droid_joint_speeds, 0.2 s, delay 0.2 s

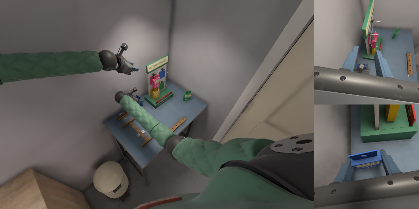R joints 28 1 -24 65 -33 -85 85, 906 -195 843, 33 -62 -71, -88 -47 1, 57. L joints 90 23 -106 100 50 -29 28, 828 -177 1208, 44 -65 -61, -89 -37 -25, 36. Torso joints 938. Base. Head -23 49. Camera 140 -29 1693, 60 -25 -76, -39 -92 0

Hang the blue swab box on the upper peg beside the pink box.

[-0.09, 0.16, -0.05, 0.44, 0.28, -0.10, -0.43, 0.50, 0.00, 0.00, 0.00, 0.00, 0.00, 0.00, 0.00, 0.67, -0.003, 0.000, 0.000, 0.00, 0.00, 0.00]
